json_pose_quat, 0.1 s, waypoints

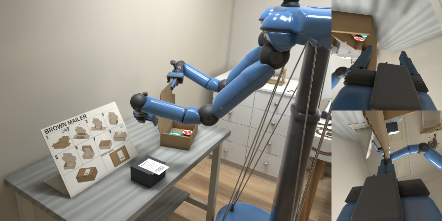R 586 -141 1071, 3 94 -34, -100 4 4, 6. L 638 123 960, 4 -69 -72, 100 -4 9, 80. Base. Camera 187 1452 1590, 24 -90 -38, -96 -27 3
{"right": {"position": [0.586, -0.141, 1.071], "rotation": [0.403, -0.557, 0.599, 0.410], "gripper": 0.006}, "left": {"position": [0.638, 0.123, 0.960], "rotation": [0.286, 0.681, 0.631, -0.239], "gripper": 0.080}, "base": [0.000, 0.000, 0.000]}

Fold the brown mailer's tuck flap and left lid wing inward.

{"right": {"position": [0.585, -0.141, 1.071], "rotation": [0.404, -0.556, 0.600, 0.409], "gripper": 0.000}, "left": {"position": [0.618, 0.121, 0.959], "rotation": [0.283, 0.686, 0.632, -0.224]}}
